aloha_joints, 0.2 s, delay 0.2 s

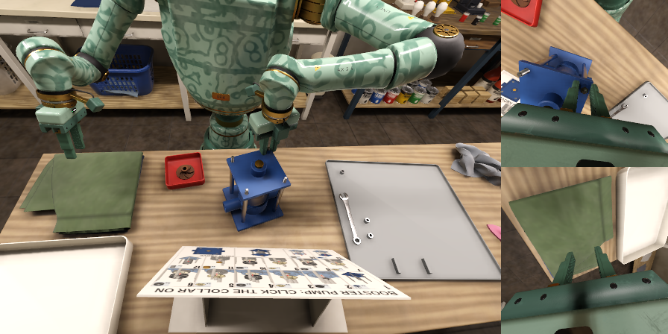R joints 22 35 -9 122 160 141 -134, 445 -315 172, 34 -2 -94, 91 25 33, 38. L joints 98 47 -105 128 113 -95 145, 355 175 190, 0 0 -100, -57 82 1, 21. Torso joints 390. Base. Camera 770 148 660, -59 -2 -81, -14 99 8
[1.714, 0.813, -1.825, 2.232, 1.976, -1.657, 2.522, 0.19, 0.385, 0.607, -0.151, 2.133, 2.788, 2.468, -2.340, 0.35, 0.390, 0.000, 0.000, 0.000]

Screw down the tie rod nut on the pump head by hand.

[1.719, 0.812, -1.831, 2.232, 1.977, -1.653, 2.568, 0.00, 0.385, 0.607, -0.150, 2.134, 2.788, 2.469, -2.340, 0.35, 0.390, 0.000, 0.000, 0.000]
